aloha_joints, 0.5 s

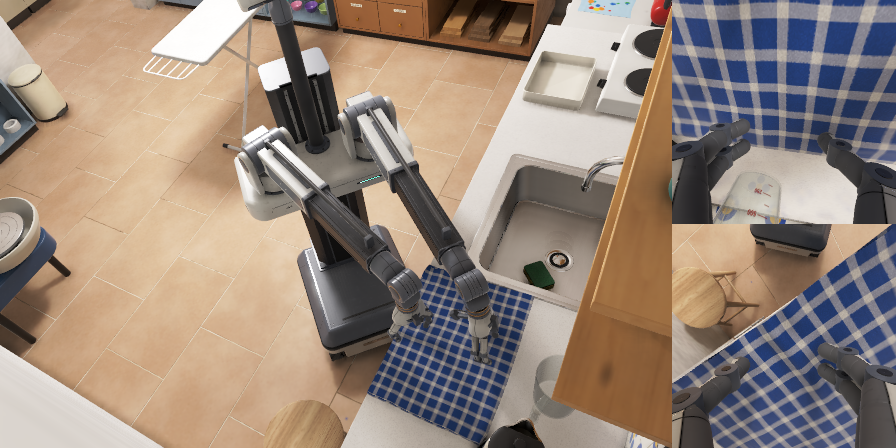R joints -20 91 250 0 -91 -84, 683 57 960, 0 0 -100, -24 97 0, 70, tips 0 -44 145, 12 43 147, -12 43 147. L joints 3 89 265 -6 -73 -46, 804 234 957, 28 11 -95, -70 70 -13, 70, tips 0 44 146, 12 -43 147, -12 -43 146. Torso joints 689. Camera 1329 -107 2336, -62 4 -78, 28 94 -17
[0.054, 1.561, 0.265, -0.100, -1.267, -0.809, 0.55, 0.000, 0.044, 0.146, 0.012, -0.043, 0.147, -0.012, -0.043, 0.146, -0.345, 1.581, 0.250, -0.002, -1.580, -1.469, 0.56, 0.000, -0.044, 0.145, 0.012, 0.043, 0.147, -0.012, 0.043, 0.147, 0.689]

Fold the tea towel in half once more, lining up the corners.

[0.085, 1.571, 0.266, -0.005, -1.316, -0.861, 0.55, 0.000, 0.044, 0.145, 0.012, -0.043, 0.147, -0.012, -0.043, 0.146, -0.374, 1.572, 0.252, -0.002, -1.572, -2.010, 0.56, 0.000, -0.044, 0.145, 0.012, 0.043, 0.146, -0.012, 0.043, 0.146, 0.689]
